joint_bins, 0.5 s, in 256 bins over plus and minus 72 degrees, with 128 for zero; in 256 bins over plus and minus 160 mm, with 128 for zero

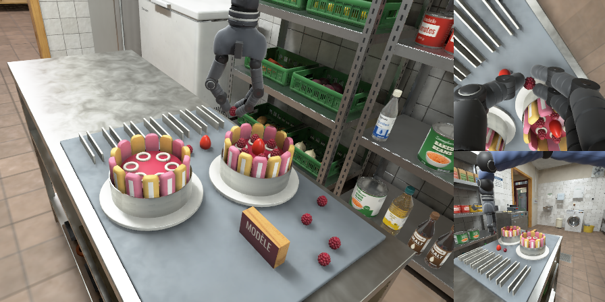R joints 112 7 -127 83 -59 26 -145, 853 35 117, -1 -1 -100, 66 -75 1, 9, tips 0 -18 176, 15 11 177, -15 16 178. Torso joints 648. Base. Camera 370 -438 434, 59 59 -55, 74 -66 9

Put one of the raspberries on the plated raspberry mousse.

135 142 136 165 125 119 150 0 128 128 128 128 128 128 128 128 128 128 128 128 128
